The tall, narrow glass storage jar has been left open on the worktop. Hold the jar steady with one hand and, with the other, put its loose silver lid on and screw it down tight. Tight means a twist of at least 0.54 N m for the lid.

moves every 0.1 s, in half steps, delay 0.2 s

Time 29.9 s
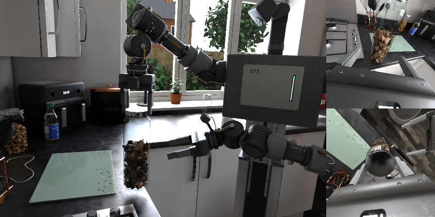C512 R476545444500600501597500476077e475461504 L508574440405530507507500600109e630570405

R393490527500520502500e498504506 L512496501
R395490525500520502500e494510496 L506498500
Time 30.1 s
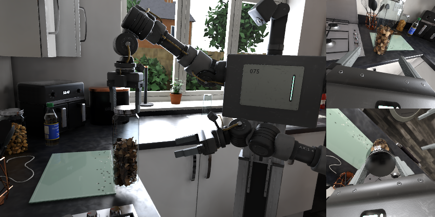C512 R466545446501600501595500470077e474462507 L513573440405530507507499600109e633570403

R397494525500518502500e495512488
R403502523500516502500e495516482
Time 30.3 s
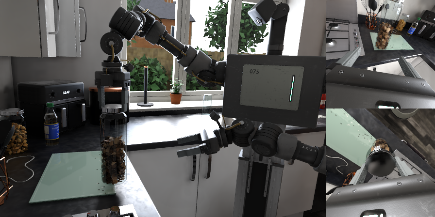C512 R454544449501600500593500463077e474462507 L514573440405530507507500600109e634570402

R421512520500510502500e493520480
R443518515500506502500e491522482
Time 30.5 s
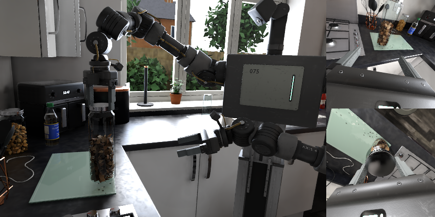C512 R444544452501600500590500457077e473464506 L514572440405530507507500600109e635570402

R468520508e493518490
R486516503e494514494
